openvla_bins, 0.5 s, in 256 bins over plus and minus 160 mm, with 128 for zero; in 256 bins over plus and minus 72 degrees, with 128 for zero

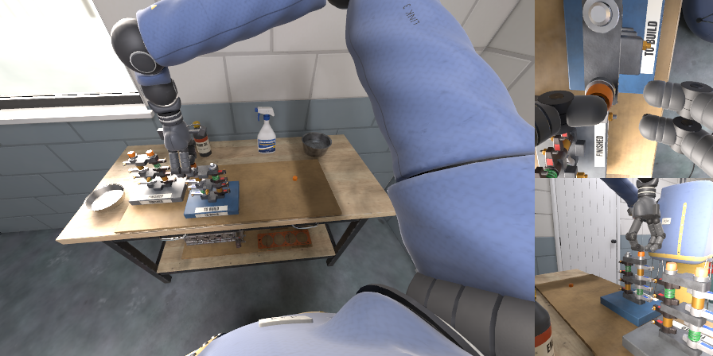R -268 -36 626, -1 70 72, 9 71 -69, 26, tips 0 -24 156, 15 24 160, -15 24 160. Base. Head -15 45. Camera 656, 0 -70 -72

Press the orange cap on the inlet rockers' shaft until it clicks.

129 135 135 128 128 128 45 128 127 130 128 128 128 128 128 128 128 128 128 128 128
